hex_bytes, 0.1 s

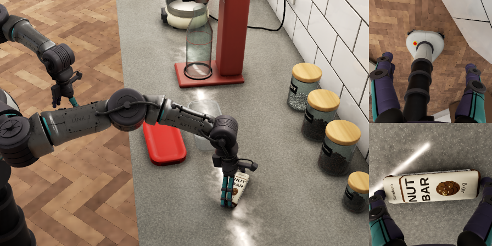R 136 887 795, 22 97 -10, -41 0 -91, 83, tips 0 -59 90, 8 60 90, -8 67 86. L -314 851 1046, 0 100 0, 81 0 -59, 83, tips 0 50 96, 8 -49 97, -8 -49 97. Camera 1813, 1 65 76, 100 -1 0

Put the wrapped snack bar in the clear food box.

8107FF7BF8008008000008008008008007EC8088007EE812800800800800800800000800800800800800800800800800
